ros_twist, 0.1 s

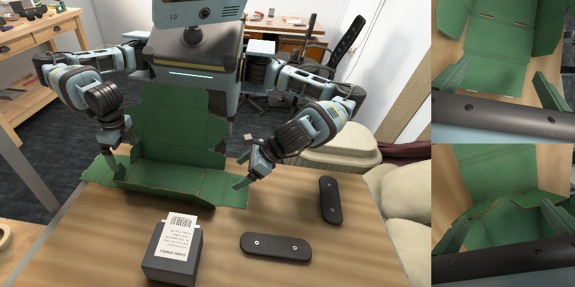R 499 -133 111, -1 1 -100, -100 -1 1, 109. L 477 240 93, 1 -57 -82, -100 -1 -1, 98. Base. Camera 954 248 627, -74 -13 -66, -20 98 3

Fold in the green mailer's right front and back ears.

right_twist: {linear: {x: 0.000, y: 0.000, z: 0.000}, angular: {x: 0.00, y: 0.00, z: 0.00}}
right_gripper: {position: 0.110}
left_twist: {linear: {x: 0.000, y: 0.000, z: 0.000}, angular: {x: 0.00, y: 0.00, z: 0.00}}
left_gripper: {position: 0.098}
cmd_vel: {linear: {x: 0.000, y: 0.000}, angular: {z: 0.00}}
